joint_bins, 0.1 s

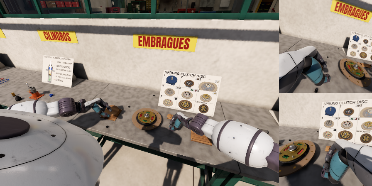R joints 131 69 -116 117 60 -30 80, 720 -231 34, 2 53 -85, 100 -8 -2, 1, tips 24 42 133, 27 72 136, 9 55 82. L joints 99 75 -75 130 52 -39 95, 668 181 120, 13 -69 -71, -98 -19 0, 15, tips 22 -33 153, 23 -83 155, 8 -55 92. Torso joints 368. Base. Camera 113 -175 704, 80 20 -57, 23 -97 -2

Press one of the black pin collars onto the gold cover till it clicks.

136 128 126 130 135 124 125 0 128 128 128 128 128 128 128 128 128 128 128 128 128 128 128 128 30 128 128 128 128 128 128 128 128 128 128 128 128 128
